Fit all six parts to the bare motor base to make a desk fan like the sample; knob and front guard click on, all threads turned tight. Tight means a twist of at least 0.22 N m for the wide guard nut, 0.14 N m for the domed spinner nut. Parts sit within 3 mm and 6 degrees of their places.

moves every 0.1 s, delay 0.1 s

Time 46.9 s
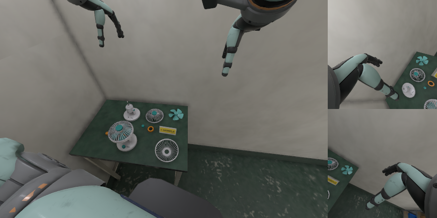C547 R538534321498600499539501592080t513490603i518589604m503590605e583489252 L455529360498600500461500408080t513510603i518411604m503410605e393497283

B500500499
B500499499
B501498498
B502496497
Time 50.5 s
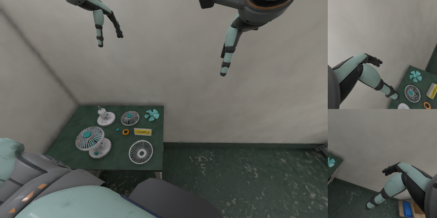C547 R538533321500600500539500592080t513490603i518589604m503590605e588488253 L455529360500600500461500408080t513510603i518411604m503410605e399498283

hold
hold
hold
hold
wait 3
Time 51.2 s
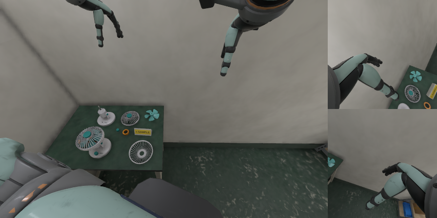C547 R538533321500600500539500592080t513490603i518589604m503590605e588488253 L456529360500600500461500408080t513510603i518411604m503410605e399498283

hold
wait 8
L495516497500496500500t500498501i500502501m500503500e488513505
L490535497500491499500t500492501i500508501m500508500e479523506
L486544497500489498500t500489501i500511501m500512500
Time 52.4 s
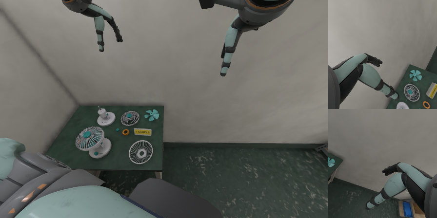C547 R538533321500600500539500592080t513490603i518589604m503590605e588488253 L454535360500600500465500406080t513509604i518412605m503412605e396500284

L484548496500488499500t500488500i500512500m500512500
L485550496500487499500t500488500i500511500m500512500e484521502
L486550496500488499500t500488500i500511500m500512500e491511498
L486550495500488499500t500487500i500512500m500512500e496503496
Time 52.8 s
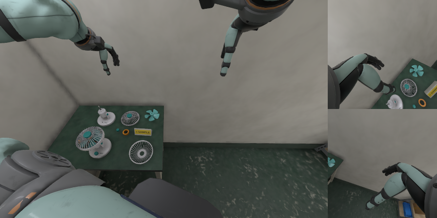C547 R538533321500600500539500592080t513490603i518589604m503590605e589489252 L448557360503600501484501401056t513495604i518427605m503427605e388512286

L486550495500487499500t500495500i500502500m500501500e499502500
L485549495500487499500t501479496i500512498m500506498e498507505
L484550496500488499500t500498500i500504500m500504500
L484550496501488499500t500499500
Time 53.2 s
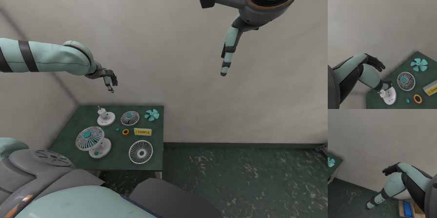C547 R538533321500600500539500592080t513490603i518589604m503590605e588488253 L440580358505600501503501400031t513480604i518438605m503434604e386513286

L484550496501487499500t500497500i500504500m500502500
L485549497501487499500t500502500i500499500m500501500
L486550496501488499500i500499500
L485550496501488500500
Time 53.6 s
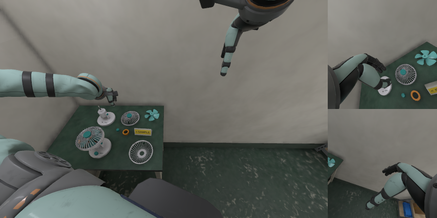C547 R538533321500600500539500592080t513490603i518589604m503590605e589488252 L434604357507600503522501402028t513480604i518440605m504438605e383526291

L485550496501487500500
L485550496502487499500
L485550497502487499500
L485550497501487500500
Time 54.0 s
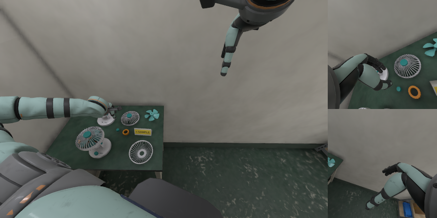C547 R538533320500600500539500592080t513490603i518589604m503590605e589488252 L427627356508599506540502409031t513482604i518438605m504438605e379547293

L485549497501487500500
L488545497502488500500
L491538497502490500500
L495522498501492500500
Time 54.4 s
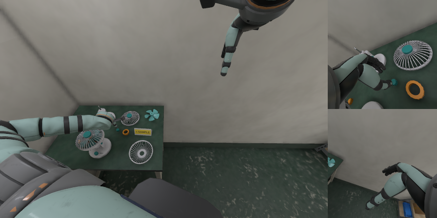C547 R538533321500600500539500592080t513490603i518589604m503590605e589488252 L422649356508599509557502418032t513483604i518438605m504438605e380568291

L498507499500494500500
L500499499500496500500
hold
hold
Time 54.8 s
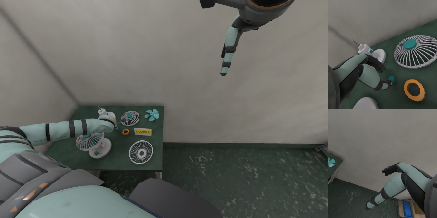C547 R538533321500600500539500592080t513490603i518589604m503590605e589488252 L421653355508599509563502422032t513483604i518438605m504438605e381574291

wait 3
L500497499
hold
L501497498
L501498498
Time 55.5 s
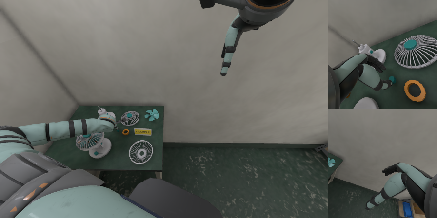C547 R538533321500600500539500592080t513490603i518589604m503590605e589488253 L420652355508599509563502422032t513483604i518438605m504438605e381574291

hold
L500500499
L501509499
L501518499
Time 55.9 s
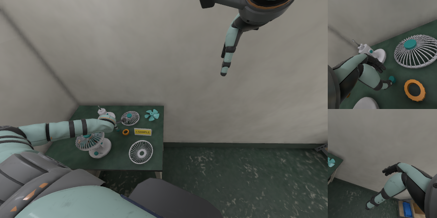C547 R538533321500600500539500592080t513490603i518589604m503590605e589488253 L420653355508599509563502422032t513483604i518438605m504438605e381574291

L501519499e506513501
L501515499
L501507499
L500501499
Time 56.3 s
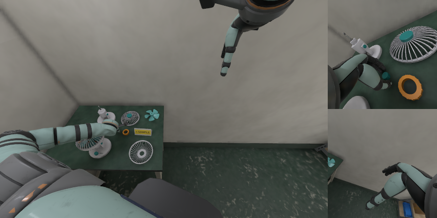C547 R538533321500600500539500592080t513490603i518589604m503590605e589488253 L421662355508599509563502422032t513483604i518438605m504438605e384580290

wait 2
Lt500499500i500503500m500502500
Lt500496500i500505500m500504500
Lm500504500
Lt500497501i500505500m500504500
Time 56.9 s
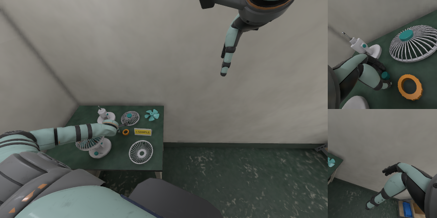C547 R538533321500600500539500592080t513490603i518589604m503590605e589488253 L421662356508599509563502422029t513482604i518441605m504440605e384581290

Lt500497501i500505500m500504500
Lt500497500i500505500m500504500
Lt500495500i500505500m500504500
Lt500495500i500505500m500505500
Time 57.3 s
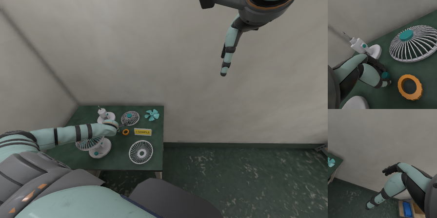C547 R538533321500600500539500592080t513490603i518589604m503590605e589488253 L421662356508599509563502422019t513478605i518447605m504445605e384581290

Li500505500
Lt500501500i500500499m500505500
Lt500495498i500504498m500501499
Lt501488496i499507497m500502498
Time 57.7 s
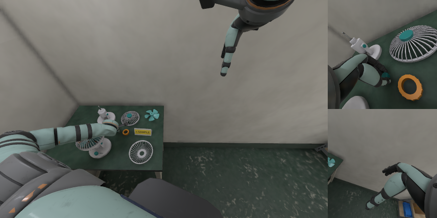C547 R538533321500600500539500592080t513490603i518589604m503590605e589488253 L421662356508599509563502422015t513476605i518449606m504448606e384581290

Lt501483495i499510497m500502498
Lt501487497i499508498
L499496499m500504499
L494483502500497501500t500490497
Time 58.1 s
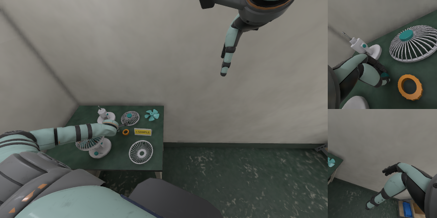C547 R538533321500600500539500592080t513490603i518589604m503590605e589488253 L421662356508599509563502422011t513473604i517451605m503448605e384581290

L486471506500493501500
L473473512501488500500m501505498
L462480517501485500500
L456486519500484500500
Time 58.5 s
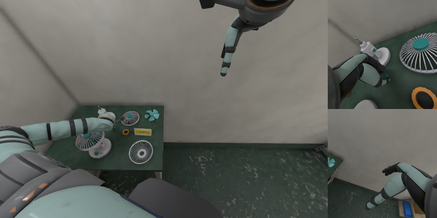C547 R538533321500600500539500592080t513490603i518589604m503590605e589488253 L413653359506599511571503430011t513473604i517451605m503448605e381574291

L455491520500484500500i500506498e501492507
L463501517500486500500t501489497i500507498
L472508512500487501500t501487496i500508497
L485506506500490501500t501485495m500506497
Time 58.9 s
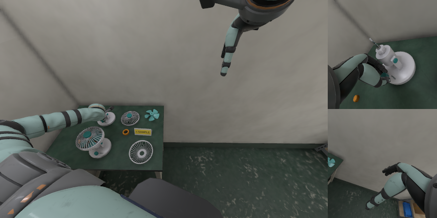C547 R538533321500600500539500592080t513490603i518589604m503590605e589488253 L395651368505599511585502448012t513474604i518451605m504448605e382571293

L496501500501494501500i499509497
L501498498501497501500i499508497
Lm500506498
hold
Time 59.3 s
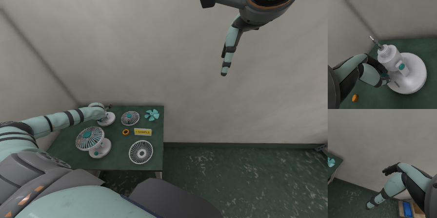C547 R538533320500600500539500592080t513490603i518589604m503590605e589488252 L391652370502599512591503458011t513473604i518452605m503448605e383574294

hold
L501502501t501487496i499507497m501505498
L502504502t501490497i499505498
L501504501
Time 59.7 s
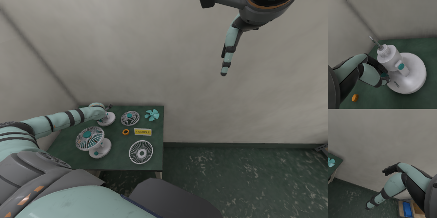C547 R538533320500600500539500592080t513490603i518589604m503590605e589488252 L391653370502599512591503458011t513473604i518452605m503448605e384575295

L501504500
L500503499i500506498
L500502499
L501503499
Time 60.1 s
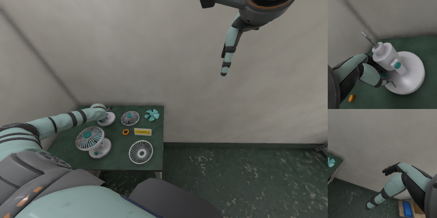C547 R538533320500600500539500592080t513490603i518589604m503590605e589488252 L391656371502599512591503458011t513474604i517451605m504448605e385577295

L501503499
hold
Lt501489497m500505498
Lt501487496i499507497
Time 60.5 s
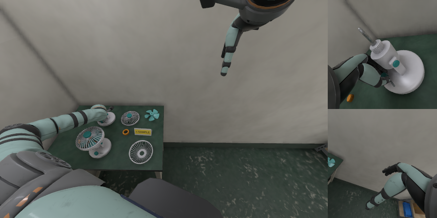C547 R538533321500600500539500592080t513490603i518589604m503590605e589488253 L391657371502599512590503458011t513474604i518451605m504448605e385578295

Lt502485495i499508497m500506498
Lt501488497i500506498m500505499
Lt500496499i500502499m500502499
L500498498t500501500i500499500m500499500
L500497499t500502500i500498500
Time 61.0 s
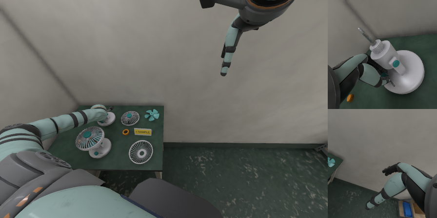C547 R538533321500600500539500592080t513490603i518589604m503590605e589488253 L391657371502599512590503458011t513474604i518451605m503448605e385578295

L501495499t500502500i500498500m500498500
L501492499m500498500
L501489499i500499500
L501490499i500497500
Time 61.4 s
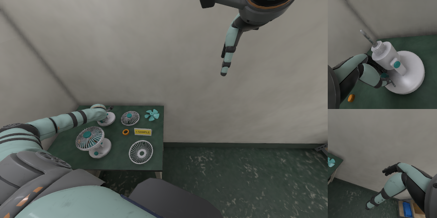C548 R538533320500600500539500592080t513490603i518589604m503590605e589488252 L391656371502599512591503458016t513476604i518449605m503446605e385577295

L500493498i500497500
Li500497500
hold
hold
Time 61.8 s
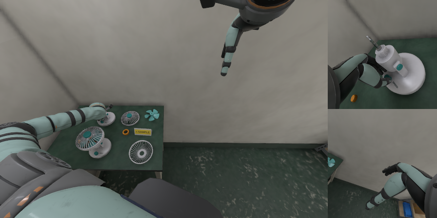C547 R538533320500600500539500592080t513490603i518589604m503590605e589488252 L391653371502599512591503458018t513476604i518446605m503445605e384576295

L500498498t500495500i500504500m500505500
L499498497
L498498496t500495500
L498499495t500496500i500504500m500505500
Lt500496500i500504500
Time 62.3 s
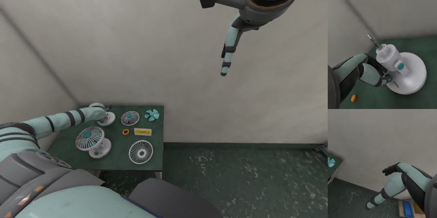C547 R538533320500600500539500592080t513490603i518589604m503590605e589488252 L390653370502599512591503458010t513472604i518449605m503449605e384575294

L500500499t500499500i500501500m500501500
L501504499t500493498i499504499m500502499
L501507499t500499500i500501500m500501500
L500510499t501493498i500504499m500503499
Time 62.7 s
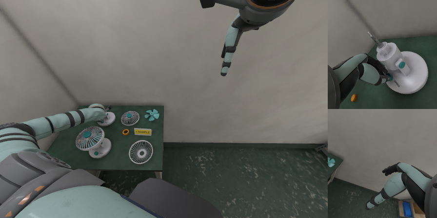C547 R538533320500600500539500592080t513490603i518589604m503590605e589488253 L390654370502599512590503458004t513469604i518452605m503452605e384576294

L499512499t501493498i500504499
L499512499t501492497i500505498
L499511500499499499500t501492497m501503498
L498506500t501491497i499507497m501504498
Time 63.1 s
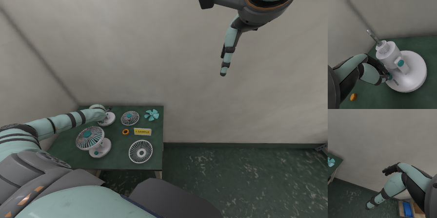C547 R538533321500600500539500592080t513490603i518589604m503590605e587489255 L389655371502599513590504458002t513467604i518452605m503453605e383577296

L498500500t501490497i499508497
L499499500t501489496i499509497
Lt501487495m500505498
Lt501485495i499508497
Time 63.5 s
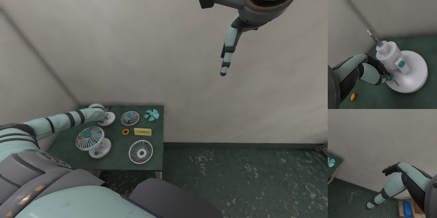C547 R538533321500600500539500592080t513490603i518589604m503590605e588488253 L390655369503599512591502458002t513468604i518453605m504453605e383576294

hold
L501498500500501500500t501485494
L503486498500503500500t501491496i500504498m500500499
L507473496500506500500t500503499i500495500m500494500e491476498
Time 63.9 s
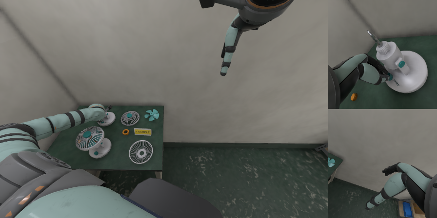C547 R538533321500600500539500592080t513490603i518589604m503590605e588488253 L390655369503599512591502458002t513468604i518453605m503454605e383576294

L516474492499511501500t500515502i500488501m500488501e491474497
L526480487499515501500t500516502i500488501m500489501
L531487485499517500500
L532494484498518500500
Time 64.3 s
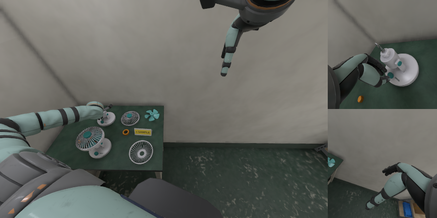C547 R538533320500600500539500592080t513490603i518589604m503590605e589488252 L397645366503599511583503444015t513474604i518446605m503445605e380566292

L532497485498518500500
L532498485499518500500
L532498484499518501500
L533498484499518501500
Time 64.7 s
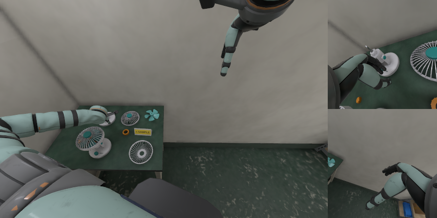C547 R538533321500600500539500592080t513490603i518589604m503590605e589488253 L411644360505600508564502423024t513479604i518442605m503443605e379564291

L533498484499518500500
L533498484499517500500
L533499485499517500500
L533499485499518501500
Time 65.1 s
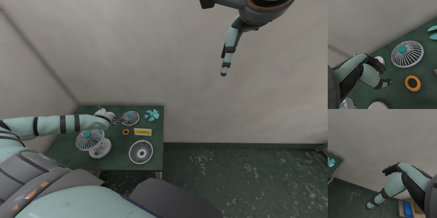C547 R538533321500600500539500592080t513490603i518589604m503590605e589488253 L425644353505600505541502409024t513479604i518442605m503443605e379565291

L532498485499518501500e503503505
L532498484499518501500
L533498484499518501500
L533498484499517500500
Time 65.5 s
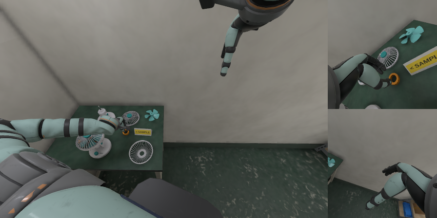C547 R538533321500600500539500592080t513490603i518589604m503590605e589488253 L440644346504600502514501401024t513479604i518442605m503443605e380568292

L533498485500517500500
L532498484500518501500
L532498484500518501500
L533499484500517501500
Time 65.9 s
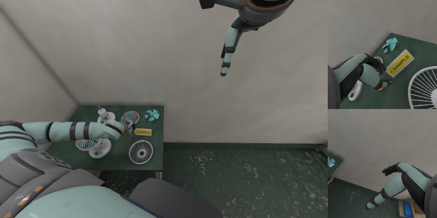C547 R538533321500600500539500592080t513490603i518589604m503590605e589488253 L454644339503600501487501401024t513479604i518442605m503443605e383574294

L533499485500517501500
L532501485500518501500e512510512
L528506486500517501500e512511510
L522508489500515500500
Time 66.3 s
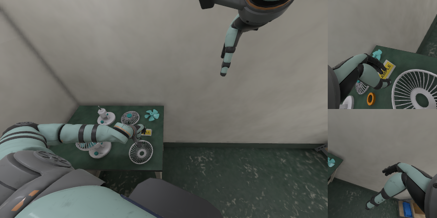C547 R538533321500600500539500592080t513490603i518589604m503590605e589488253 L468644332501600500461501408024t513479604i518442605m503443605e388580298

L513505493499512500500
L506501496499507500500
L502499498500503500500
L501499498
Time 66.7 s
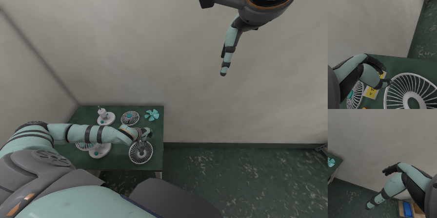C547 R538533321500600500539500592080t513490603i518589604m503590605e588488253 L475647329500600500445500416024t513479604i518442605m503443605e391582300

hold
hold
L500509499
L499518499
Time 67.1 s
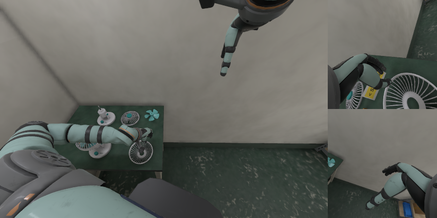C547 R538533321500600500539500592080t513490603i518589604m503590605e588488253 L475647329500600500444500417024t513479604i518442605m503443605e391582300

L499519499
L500515498
L501508498
hold
